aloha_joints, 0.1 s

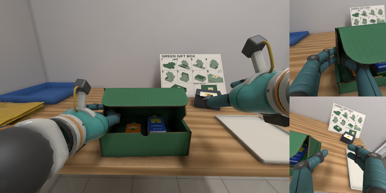R joints 30 40 -37 137 -16 -86 130, 489 -187 172, 95 -8 -30, 3 -94 33, 49, tips 0 -34 145, 12 33 146, -12 32 146. L joints 31 34 -48 122 -29 -68 150, 517 106 113, 97 -8 -22, -11 -99 -13, 0, tips 0 8 145, 12 -9 147, -12 -7 146. Torso joints 481. Base. Head 0 18. Camera 201 0 260, 95 0 -31, 0 -100 0
[0.542, 0.598, -0.842, 2.126, -0.501, -1.193, 2.622, 0.00, 0.000, 0.008, 0.145, 0.012, -0.009, 0.147, -0.012, -0.007, 0.146, 0.517, 0.698, -0.643, 2.389, -0.285, -1.495, 2.264, 0.39, 0.000, -0.034, 0.145, 0.012, 0.033, 0.146, -0.012, 0.032, 0.146, 0.481, 0.000, 0.000, 0.000, -0.001, 0.315]

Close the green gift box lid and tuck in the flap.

[0.546, 0.598, -0.843, 2.120, -0.492, -1.195, 2.616, 0.00, 0.000, -0.002, 0.140, 0.012, 0.006, 0.141, -0.012, -0.003, 0.144, 0.714, 0.739, -0.525, 2.379, 0.200, -1.638, 2.040, 0.39, 0.000, -0.034, 0.145, 0.012, 0.033, 0.146, -0.012, 0.033, 0.146, 0.481, 0.000, 0.000, 0.000, -0.001, 0.316]
